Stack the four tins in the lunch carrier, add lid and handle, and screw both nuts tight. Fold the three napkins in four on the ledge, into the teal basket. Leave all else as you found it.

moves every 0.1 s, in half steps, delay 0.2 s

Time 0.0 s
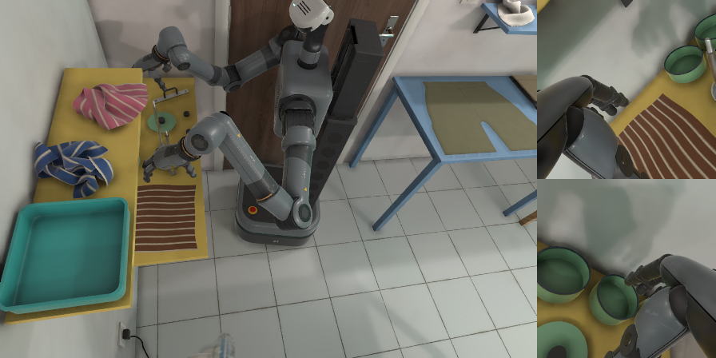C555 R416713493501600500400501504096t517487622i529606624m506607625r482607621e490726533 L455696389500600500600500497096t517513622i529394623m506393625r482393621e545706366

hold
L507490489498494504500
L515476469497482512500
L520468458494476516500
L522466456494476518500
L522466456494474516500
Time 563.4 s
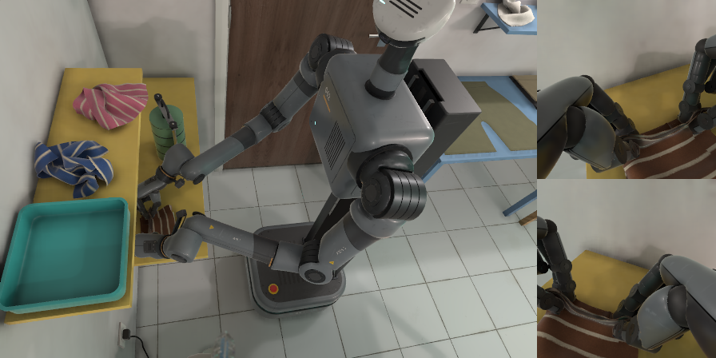C555 R434743378501589454402492482000t516534624i524548624m506547625r486543556e532694454 L438743357484589543598509518000t516464624i524449625m506451626r486457557e558696327

Rt500478500i503528500m500526500r500499506 Lt500524500i503471500m500476500r500502507
Ri502519498m500516499r500499506 Lt500516500i502485499m500483499r500501505
Ri501510498m500507498 Li501494499m500492499
Rt500498500
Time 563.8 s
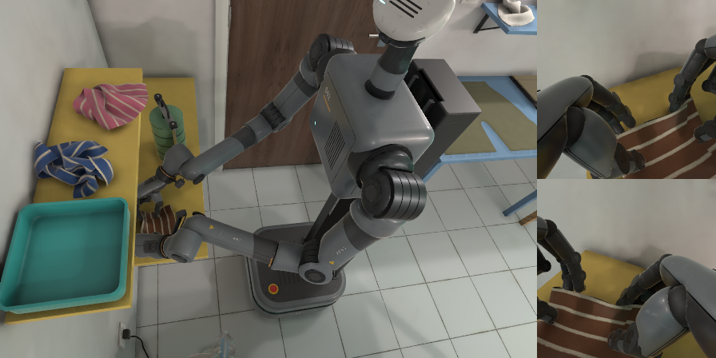C555 R434743378501589454402492482042t517516624i526574626m506576625r487541563e532694454 L438743357484589543598509518044t517484624i526421626m506425625r487459565e558696327

Rm500503500
hold
hold
hold
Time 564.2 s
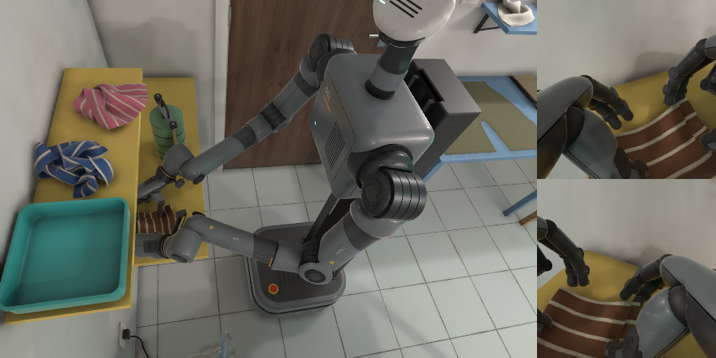C555 R434743378501589454402492482052t516512623i527581624m506581625r487540567e532694454 L438743357484589543598509518052t517488624i527419625m506419625r487460567e558696327

R500500500500500502500
R502498500499500508500 L502498500499500508500
R502498500497500514500 L502496500497500514500e517506492
R504494500496500520500e521508508 L504496500496500520500e521504486
R504494500496500522500e521506514 L504494498496500522500e523504486
R504494500496500522500 L504496500498500522500e523504494
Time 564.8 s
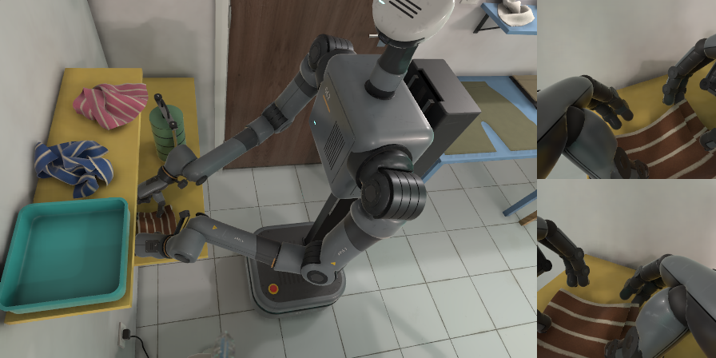C555 R434743378493588452403482482052t516512623i527581624m506581625r487540567e535696454 L438743357476588541597518517052t517488624i527419625m506419625r487460567e561697326

R504498500496500518500 L502496502498500520500
R502498500497500512500 L502498500499500512500
hold
hold
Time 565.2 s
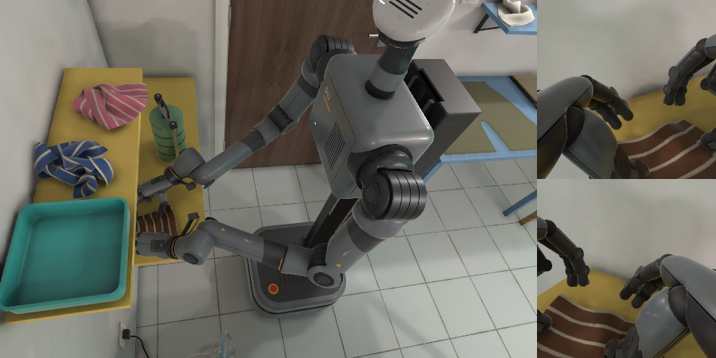C555 R434742378482585450406470483052t516512623i527581624m506581625r487540567e539697454 L438742357465585540594531517052t517488624i527419625m506419625r487460567e565698326

hold
hold
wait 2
R500504500 L500504502
R498510500 L498510502
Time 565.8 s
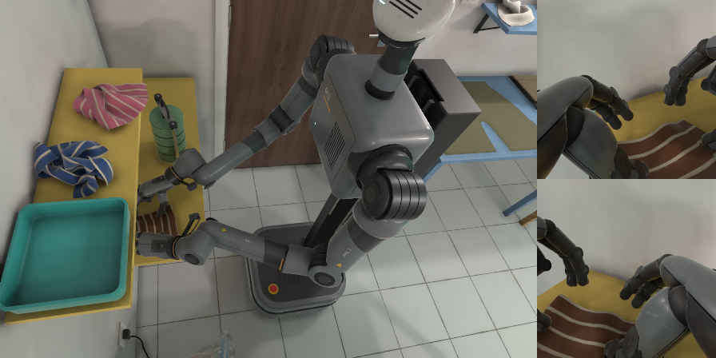C555 R434742378481584450406469483052t516512623i527581624m506581625r487540567e539697454 L438742357465585540594531517052t517488624i527419625m506419625r487460567e565698326

R498512500 L498514502
R500512500 L498512502
R500512498 L500512502
R500512500 L500512500
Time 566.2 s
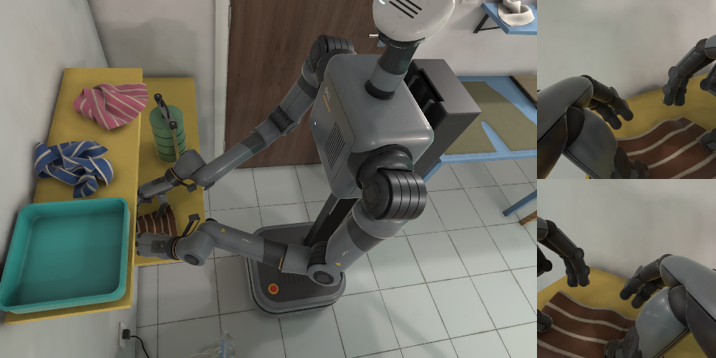C555 R434744378481585450406469483052t516512623i527581624m506581625r487540567e539697453 L438744357465585540594531517052t517488624i527419625m506419625r487460567e564698327

hold
R500502500
hold
hold
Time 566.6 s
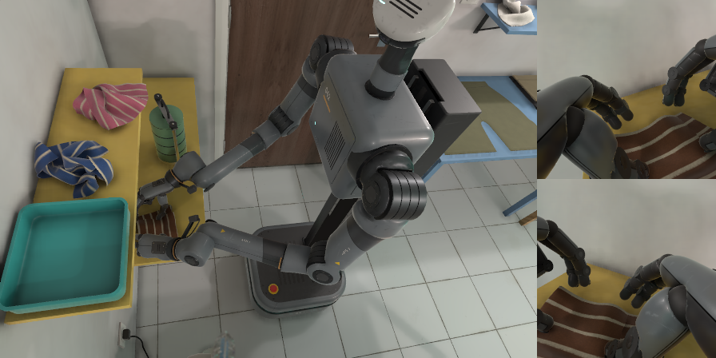C555 R434746378481584450406469483052t517512623i527581624m506581625r487540567e539697452 L438746357465585540594531517052t517488624i527419625m506419625r487460567e564698328

L500502500
R500502500 L500504500
hold
hold
L500504500
L500506500
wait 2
R502502500 L502506502
R506504501 L506506503
R512502503 L514504503t498501499
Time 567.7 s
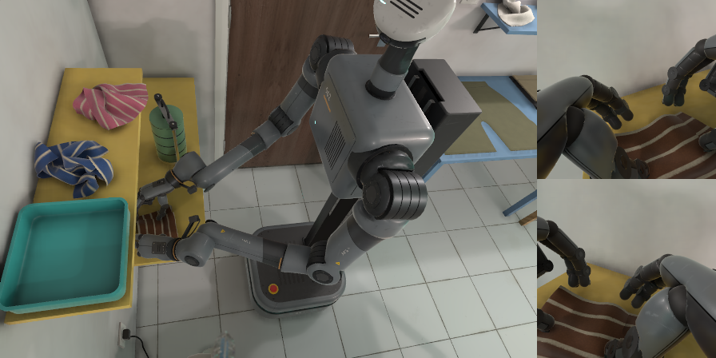C555 R434746378481584450406469483052t517513623i527581624m506581625r487540567e539697452 L438746357465585540594531517052t518487624i527419625m506419625r487460567e564698328

R518502504 L520504504
R522502504t500498500 L522504504t498504500
R522502504 L524504504
R521502506 L524504504t499505500e522502498
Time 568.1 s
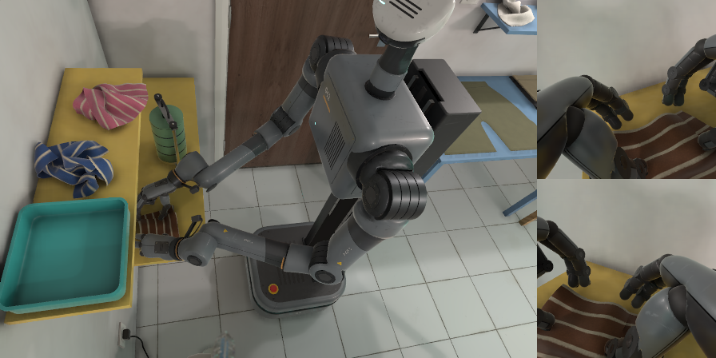C555 R437746378481584450406469483051t517514623i527581624m506581625r487540567e543698453 L441746358465585540594531517049t517485623i527419625m506419625r487460567e567698328

R522502504t500497500 L523504506t499505500e522502498
R522502504 L522504504
R522500504t499497501 L524504504t499505501
R522502504t499497501 L524504504
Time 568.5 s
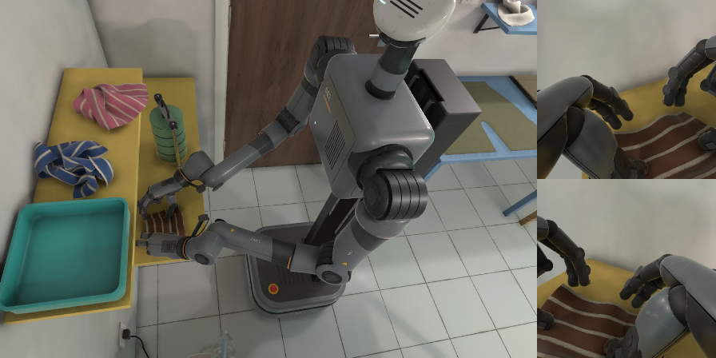C555 R442746379481585450406469483051t518514623i527581624m506581625r487540567e547699455 L445746359465585540594531517051t517486623i527419625m506419625r487460567e572699328

R520502504 L522506504
R512502503t499497500 L514506501t499505500
R504502500
hold
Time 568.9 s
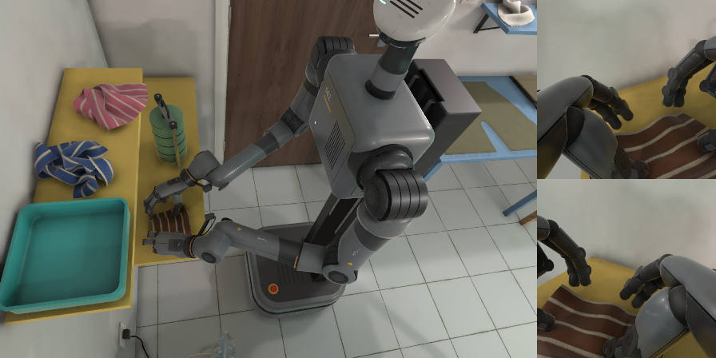C555 R446746381481585450406469483052t518513624i527581624m506581625r487540567e551699456 L449746360465584540594531517051t517487624i527419625m506419625r487460567e575699329

Rt498497499
R500502500 L504506500
R510502501 L512506501
R520502504t498497500 L522506504t498505500
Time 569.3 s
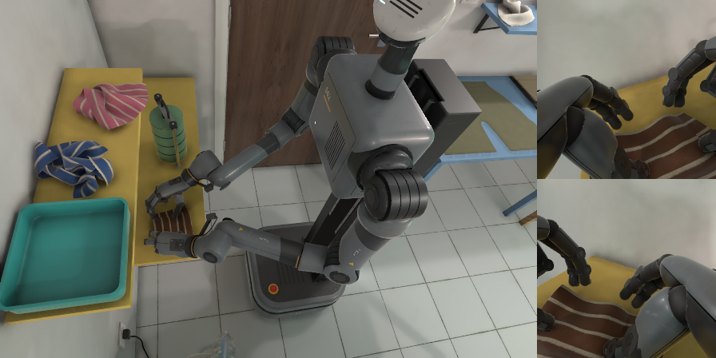C555 R446746381481585450406469483052t517513624i527581624m506581625r487540567e551699456 L450746360465584540594531517052t517488624i527419625m506419625r487460567e576699329

R526502505 L528506505
R528502505 L530506505
R528502505t499497500 L530506505
R528502505 L530506505
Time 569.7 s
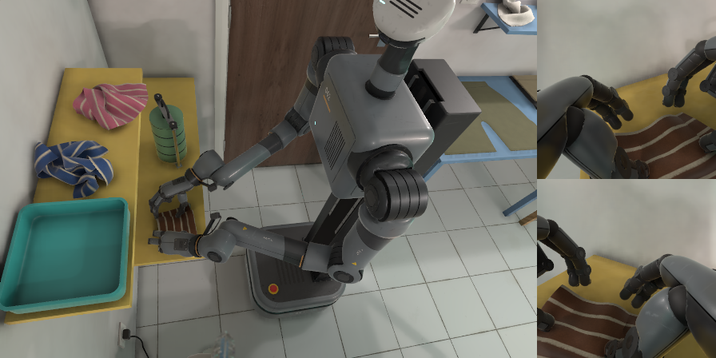C555 R450746381481585450406469483052t516512623i527581624m506581625r487540567e556699457 L454746361465584540594531517052t517488624i527419625m506419625r487460567e581700330

R528504505 L530506505
R526504505t500497500 L528506505
R526502505 L530506505t497504500
R528502505 L530508505
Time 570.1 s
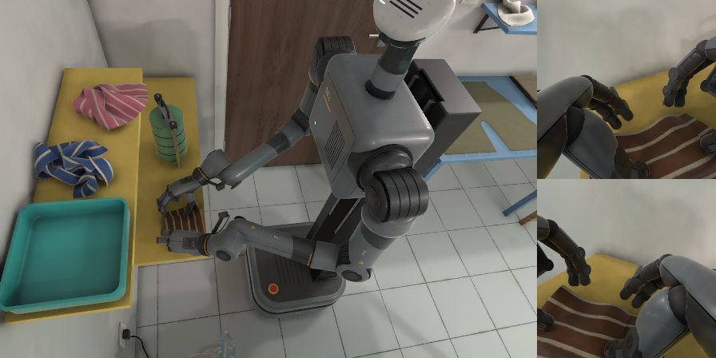C555 R455746383481585450406469483052t516512623i527581624m506581625r487540567e561699458 L459746362465584540594531517052t517488624i527419625m506419625r487460567e585700331

R528502505 L530508505498500500500
R528502503 L530508505
R526504505t499498501 L528506505
R524502504 L526508505
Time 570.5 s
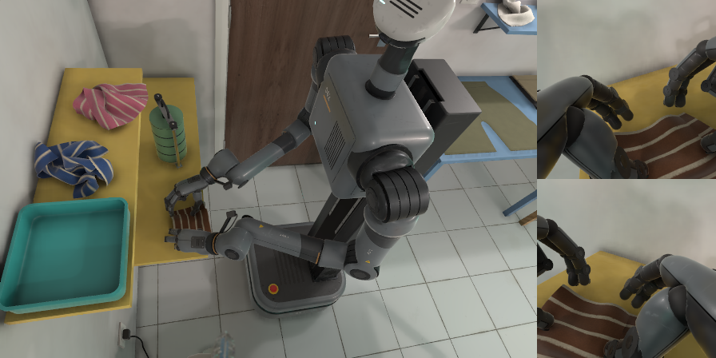C555 R462746384481585450406469483053t517512623i527581624m506581625r487540567e568699460 L466746363465585540593531517051t517487624i527419625m506419625r487460567e592699333

R516504502 L518508502t498506500
R506504501t499497500e501500506
hold
Lt499507499
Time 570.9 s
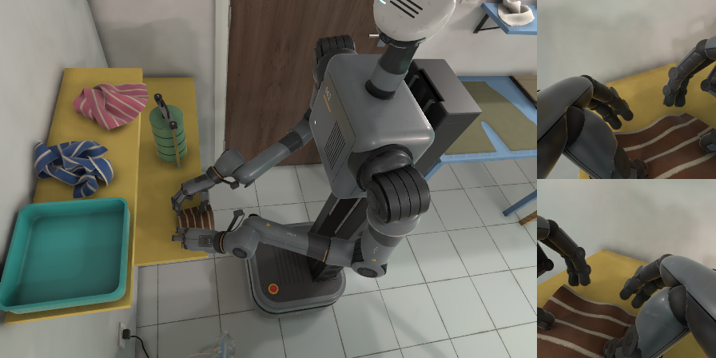C555 R466746385481584450406469483052t517513624i527581624m506581625r487540567e571698461 L470746364465585540593531517051t516486624i527419625m506419625r487460567e595698333

hold
hold
R500494500500500502500t498496499 L502496500
R500484500 L502486500500500502500
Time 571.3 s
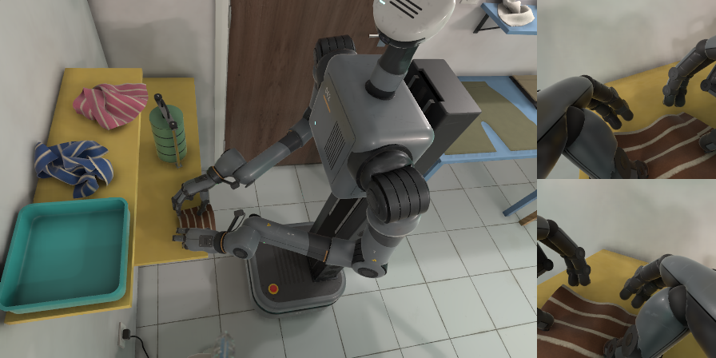C555 R466746385481585450406469483052t517513624i527581624m506581625r487540567e570698461 L470746364465585540594531517052t517488623i527419625m506419625r487460567e595699333

R500476498500500504500t499498499 L502478500500500504500t499503501
R500474498t501502500 L502474500500500504500t501497501
R500474498500500504500 L500474502500500504500t501495501
R500478498 L500476502t501495500
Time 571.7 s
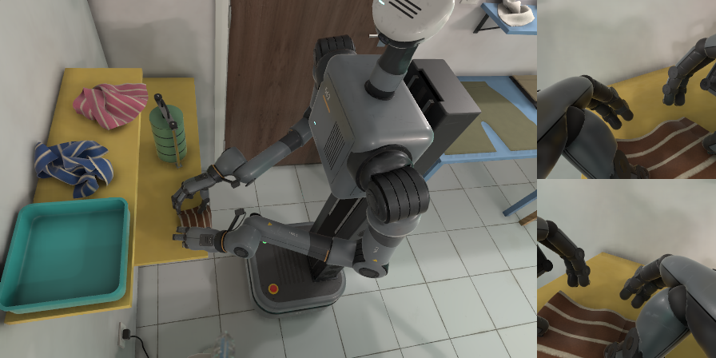C555 R466742385480584450407468483055t516510623i527581624m506581625r487540567e571698462 L470742364463584540593532517058t516493623i527419625m506419625r487460567e597698333

R500486498500500502500 L500486500500500502500
Rt500501500
R500498500
hold
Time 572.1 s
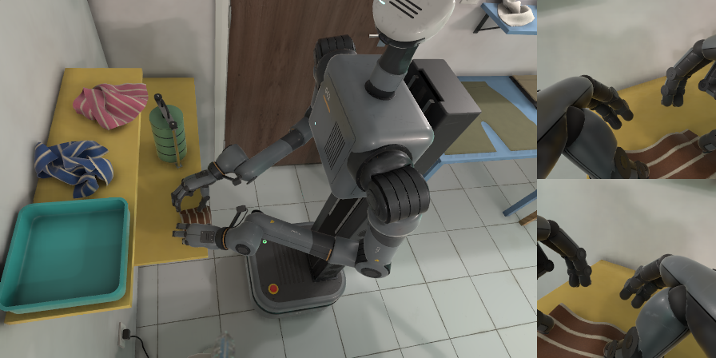C555 R466739385478584450407466483053t517512623i527581624m506581625r487540567e572698462 L470738365462584540592534517052t517488624i527419625m506419625r487460567e598698333

hold
R512496503497500508500t500497500i500503500m500503500 L512496503497500508500t500503500i500497500m500497500
R526492505496500518500t500492500i501508500m500508500 L526492505496500518500t500509500i501492500m500491500
R536490506496500522500t500488500i501512500m500512500 L536490506496500522500t500513500i501488500m500488500
R536488506496500522500t500490500 L536488506496500522500
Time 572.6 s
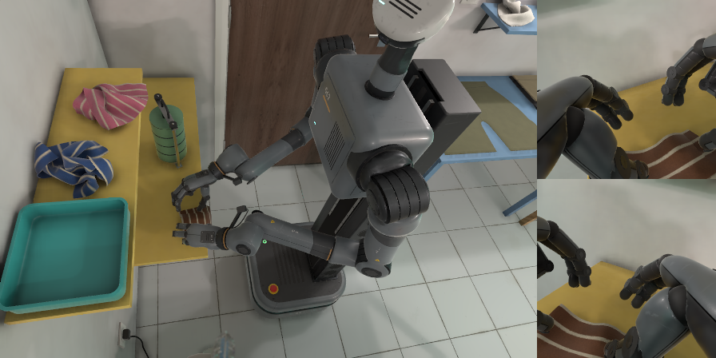C555 R467738385475582449409462483055t517511623i527583624m506583625r487540567e577697460 L471738365459583539591538516055t517489624i527417625m506417625r487460567e601697336

R532490505496500520500 L532490505496500520500m500495500
R530492505496500520500 L530492505498500520500
R529492507496500522500 L530492505498500522500
R531492507496500522500 L531492507498500522500
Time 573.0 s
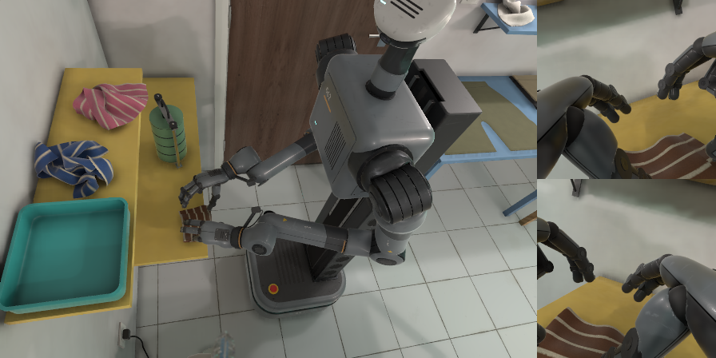C555 R474735386463576447416448485077t517500623i528593624m506594625r487540567e589694455 L478735366446576536584552515077t517500624i528406625m506406625r487460567e611694344

R528502505496500522500 L527502507496500522500
R520510502496500522500 L522512504496500522500
R516516502496500522500 L516516502498500522500
R516516504496500522500e505496486 L516516504498500520500
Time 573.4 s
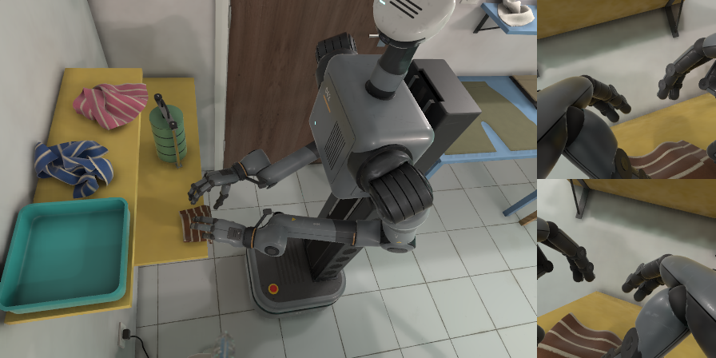C555 R480734388452568445424436486078t517499623i528594624m506594625r487540567e596691450 L483734367436569534576564513078t516501624i528406625m506406625r487460567e615691349

R518516504496500522500e500498500 L518516504496500522500
R518514504496500522500e495502506 L518514504496500522500e496502502
R518514504496500522500e494504503 L518514504496500522500e494504495
R516516504496500522500e489506507 L516516504496500522500e491506489
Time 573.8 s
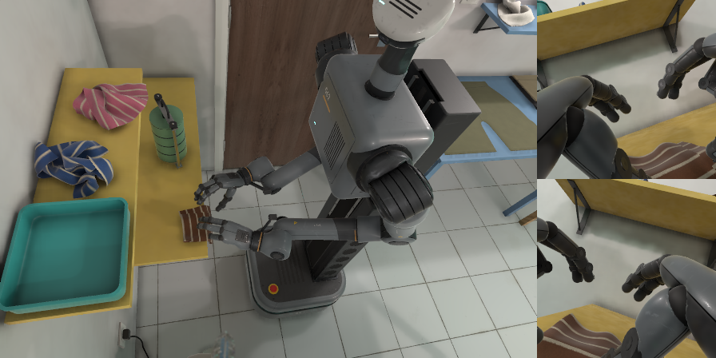C555 R483737388441556443437423489078t517499623i528594624m506594625r487540567e598690447 L487737368424557532563577511078t516501624i528406625m506406625r487460567e615690353

R516516504496500522500e484508515 L516516504498500522500e490508483
R516516502498500522500e480510520 L516516504498500522500e486512475
R512518501496500522500e470514519 L512518503496500524500e477516472
R508522501496500524500e458518518 L506522503496500524500e467518471
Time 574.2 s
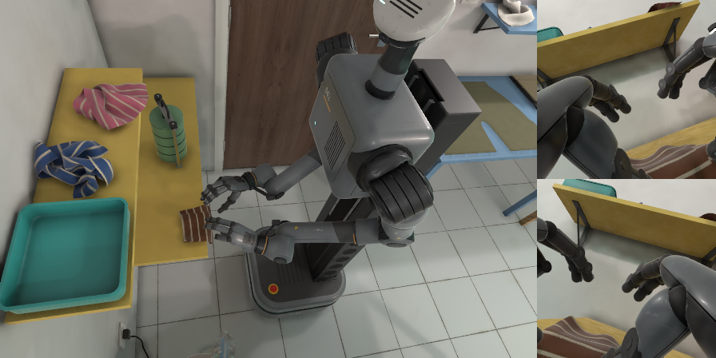C555 R487740389432544441451413491078t517499623i528594624m506594625r487540567e594692450 L491740369416544531549587509078t516501624i528406625m506406625r487460567e613692350

R504524502496500524500e450520517 L504524502496502524500e459520468
R504524502496500524500e446520515 L504522502496502524500e453520469
R504524502498500524500e441518508 L504522502496500524500e448520475
R504524502497500526500 L504524502496500524500e441518486
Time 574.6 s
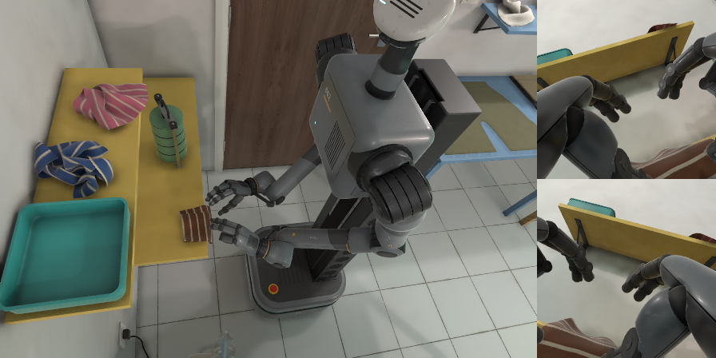C555 R488744389425529440467406495078t517499623i528594624m506594625r487540567e584696453 L492744369409529530532594506078t516501624i528406625m506406625r487460567e605696343

R504524502495498526500 L504524502495500526500e434516495
R504522500496498524500 L504522502496500524500
R500512500499500514500 L500512500499500514500
L500504500
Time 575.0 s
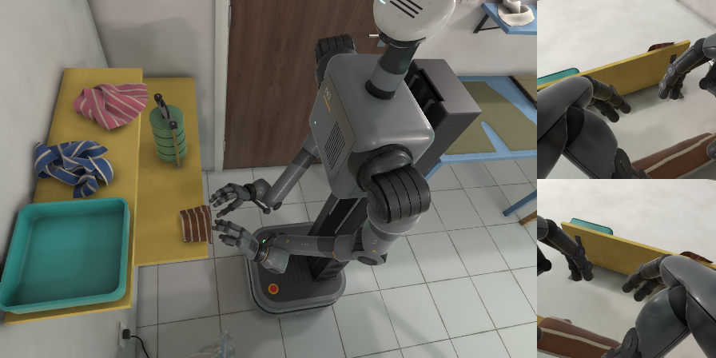C555 R489748390422513439486401498078t517499623i528594624m506594625r487540567e571699450 L493748370405513529514599503078t517501624i528406625m506406625r487460567e592699342

hold
hold
hold
R500502500
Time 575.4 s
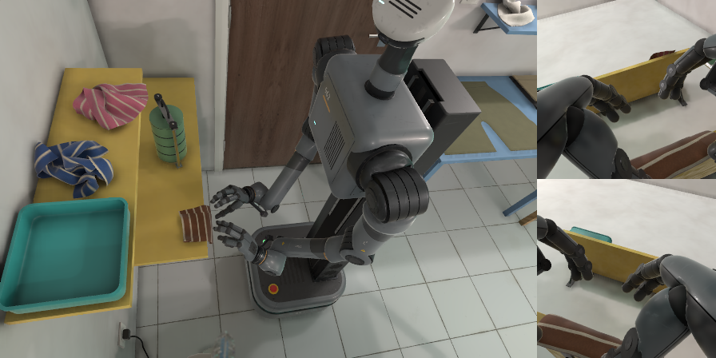C555 R489749390421509439490401498078t517499623i528594624m506594625r487540567e570700449 L493749369405509529510599502078t517501624i528406625m506406625r487460567e589699342

Le499500490
Le495502471
L498498500e490502457
Le487500452
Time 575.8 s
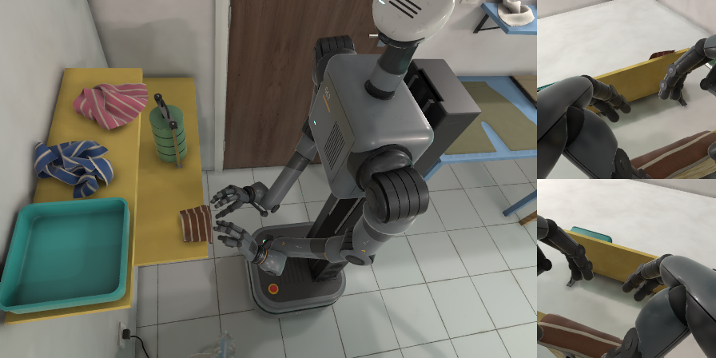C555 R489749390421509439490401498078t517499623i528594624m506594625r487540567e570699449 L493749370405509529510599502078t517501624i528406625m506406625r487460567e589700339

L500500502e481498452
L500500502e477498451
Le472496455
Le466494456
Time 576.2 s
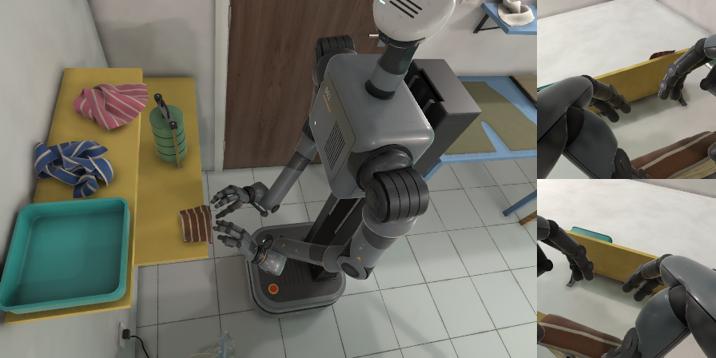C555 R489749390421509439490401498078t517499623i528594624m506594625r487540567e570699449 L493749370405509529510599502078t517501624i528406625m506406625r487460567e585699329

Le464494462
Re492502517
Re482502536
Re474500544
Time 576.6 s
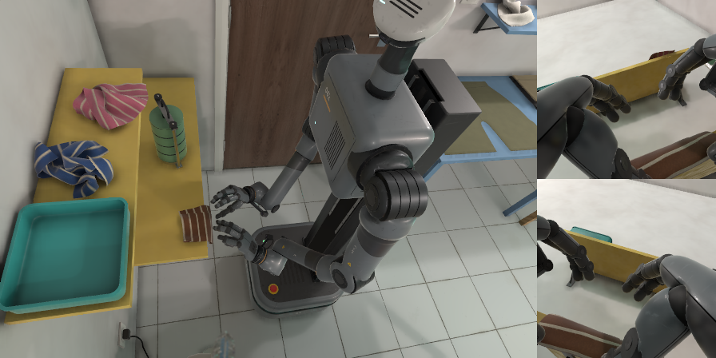C555 R489749390421509439490401498078t517499623i528594624m506594625r487540567e569700450 L493749369405509529510599502078t517501624i528406625m506406625r487460567e580698322

Re468498541
Re464496539
Re460496536
Re454494534
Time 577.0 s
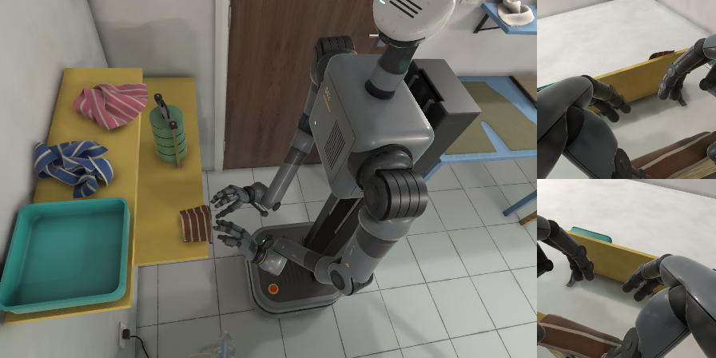C555 R490749390421509439490401498078t517499623i528594624m506594625r487540567e562699459 L493749370405509529510599502078t517501624i528406625m506406625r487460567e580698322

Re451492529
Re447490525
Re444490519
R498500500e445488511
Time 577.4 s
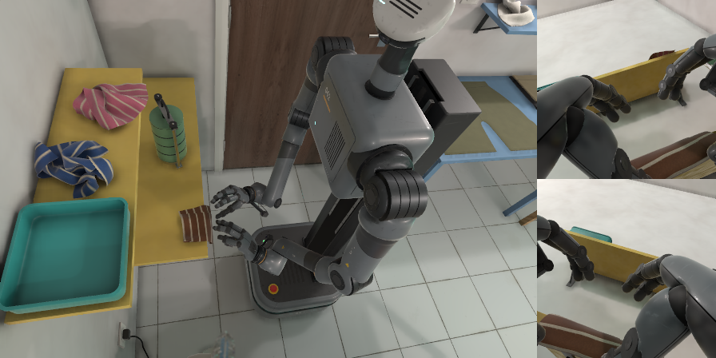C555 R490749390421509439490401499078t517499623i528594624m506594625r487540567e552698465 L493749369405509529510599502078t517501624i528406625m506406625r487460567e580698322

R498506500500500502500e462494494 L500506500500500502500
R500512498500500504500e484502476 L502512500499500506500
R502516496499500506500 L502516500499500506500
R503516494499500506500 L502516498497500506500
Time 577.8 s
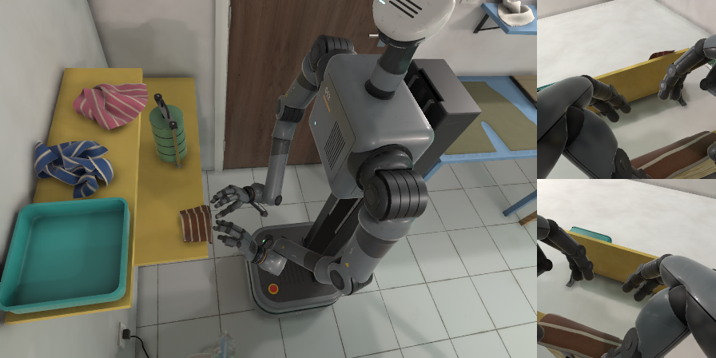C555 R490750390421508439491400499078t517499623i528594624m506594625r487540567e544697464 L493750369405508529509600502078t517501624i528406625m506406625r487460567e578699324

R503516494499500506500 L502516498497500506500
R503516494499500506500 L500516500499500506500
R497514494499500506500 L496514500499500506500
R492512495 L494512499500500504500
